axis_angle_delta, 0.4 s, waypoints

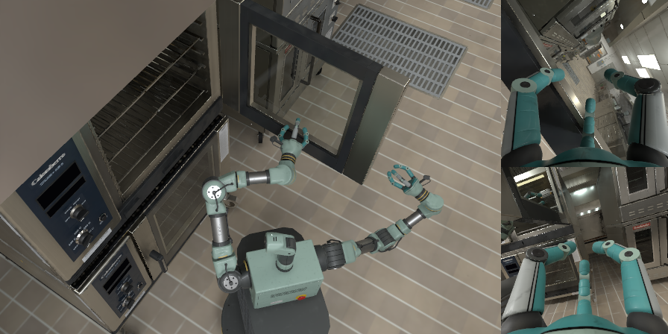R 359 -614 943, 71 63 32, 63 -36 -69, 30, tips 0 -23 147, 19 12 147, -20 11 147. L 513 -169 1195, 89 -45 3, -6 -3 100, 64, tips 0 42 146, 36 -21 147, -35 -7 145. Camera -584 309 2709, 52 -14 -84, -22 -97 2

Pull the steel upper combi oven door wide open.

right position: 0.1 0.0 -0.1; rotation: 0.18 0.97 0.18 0.1; gripper: 3.0; thumb: 0.0 0.0 -0.1; index: 0.0 0.0 0.0; middle: 0.0 0.0 0.0
left position: 2.0 -2.9 -2.0; rotation: 0.44 -0.19 0.88 2.1; gripper: 7.4; thumb: 0.0 0.0 0.0; index: 0.0 -0.1 0.0; middle: -0.5 -2.6 0.1
